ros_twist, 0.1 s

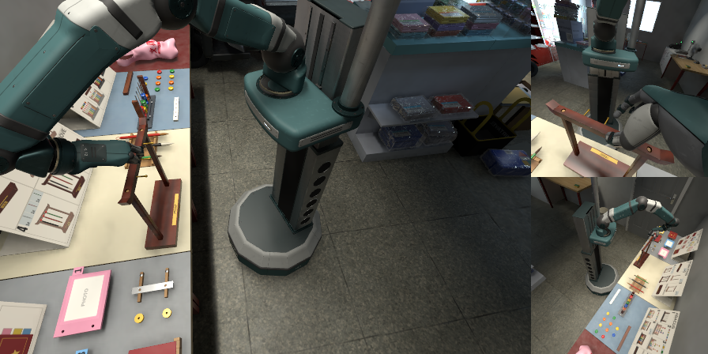R 513 84 1115, -18 -49 -85, -94 34 0, 16, tips 15 25 124, 21 69 125, 6 44 66. Base. Camera 432 570 1576, -31 -51 -80, -88 47 4

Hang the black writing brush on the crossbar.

twist: {linear: {x: -0.006, y: 0.004, z: 0.013}, angular: {x: 0.00, y: 0.00, z: 0.00}}
gripper: {position: 0.017}
thumb: {thumb_x: 0.000, thumb_y: 0.000, thumb_z: 0.000}
index: {index_x: 0.000, index_y: 0.000, index_z: 0.000}
middle: {middle_x: 0.000, middle_y: 0.000, middle_z: 0.000}
cmd_vel: {linear: {x: 0.000, y: 0.000}, angular: {z: 0.00}}
